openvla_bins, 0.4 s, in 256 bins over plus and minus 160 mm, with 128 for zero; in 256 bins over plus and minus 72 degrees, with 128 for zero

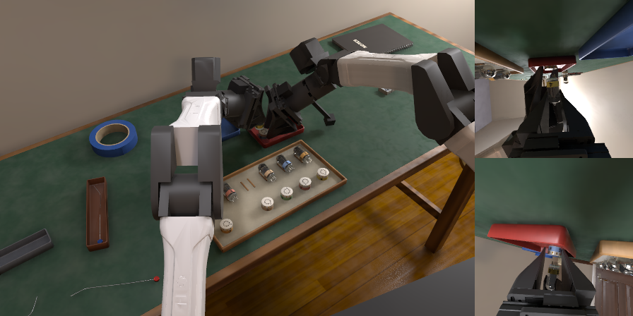R 80 -67 1018, -78 47 41, 13 76 -63, 30. L 49 -94 974, 72 -14 68, -63 -54 56, 21. Camera 686, -3 -71 -70

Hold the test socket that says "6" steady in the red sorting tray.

128 128 128 128 128 128 103 135 132 134 126 128 128 37
